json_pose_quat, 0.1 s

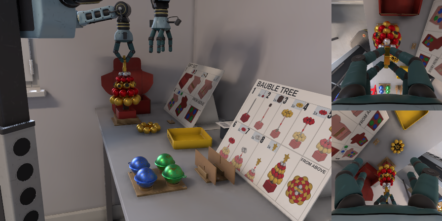R 497 -233 1112, 0 0 -100, -100 -9 0, 100, tips 19 -58 131, 19 58 131, -19 58 131, -19 -58 131. L 482 -40 1061, -1 0 -100, 74 -67 0, 6, tips 19 12 130, 19 -10 130, -19 -12 131, -19 10 130. Base. Camera -596 -904 1168, 83 49 -25, 51 -86 0
{"right": {"position": [0.497, -0.233, 1.112], "rotation": [0.001, -0.738, 0.674, 0.001], "gripper": 0.100, "thumb": [0.019, -0.058, 0.131], "index": [0.019, 0.058, 0.131], "middle": [-0.019, 0.058, 0.131], "ring": [-0.019, -0.058, 0.131]}, "left": {"position": [0.482, -0.040, 1.061], "rotation": [0.000, -0.914, -0.405, 0.004], "gripper": 0.006, "thumb": [0.019, 0.012, 0.130], "index": [0.019, -0.010, 0.130], "middle": [-0.019, -0.012, 0.131], "ring": [-0.019, 0.010, 0.130]}, "base": [0.000, 0.000, 0.000]}

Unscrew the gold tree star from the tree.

{"right": {"thumb": [0.019, -0.058, 0.132]}, "left": {"position": [0.482, -0.040, 1.064], "rotation": [0.000, -0.819, -0.574, 0.004], "gripper": 0.008, "thumb": [0.019, 0.014, 0.130], "index": [0.019, -0.012, 0.130], "middle": [-0.019, -0.014, 0.131], "ring": [-0.019, 0.012, 0.130]}}
